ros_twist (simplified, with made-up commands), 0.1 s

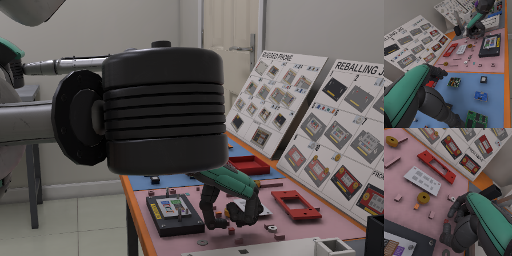R 516 -68 7, 3 0 -100, 100 -9 3, 5, tips 18 33 105, 18 61 107, 7 43 74, -10 40 66, -21 39 59. L 478 321 89, 0 -30 -96, -63 75 -23, 96, tips 15 12 123, 21 -106 124, 4 -106 125, -13 -107 122, -28 -104 102. Base. Camera 276 -734 335, 24 95 -21, 97 -25 0

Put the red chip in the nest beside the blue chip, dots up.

right_twist: {linear: {x: 0.000, y: 0.000, z: 0.000}, angular: {x: 0.00, y: 0.00, z: 0.00}}
right_gripper: {position: 0.000}
right_thumb: {thumb_x: 0.010, thumb_y: 0.078, thumb_z: -0.027}
right_index: {index_x: 0.024, index_y: -0.059, index_z: -0.037}
right_middle: {middle_x: 0.000, middle_y: -0.001, middle_z: -0.022}
right_ring: {ring_x: 0.000, ring_y: 0.008, ring_z: -0.014}
right_little: {little_x: -0.001, little_y: 0.009, little_z: -0.013}
left_twist: {linear: {x: 0.000, y: 0.000, z: 0.000}, angular: {x: 0.00, y: 0.00, z: 0.00}}
left_gripper: {position: 0.096}
left_thumb: {thumb_x: 0.000, thumb_y: 0.000, thumb_z: 0.000}
left_index: {index_x: 0.000, index_y: 0.000, index_z: 0.000}
left_middle: {middle_x: 0.000, middle_y: 0.000, middle_z: 0.000}
left_ring: {ring_x: 0.000, ring_y: 0.000, ring_z: 0.000}
left_little: {little_x: 0.000, little_y: 0.000, little_z: 0.000}
cmd_vel: {linear: {x: 0.000, y: 0.000}, angular: {z: 0.00}}
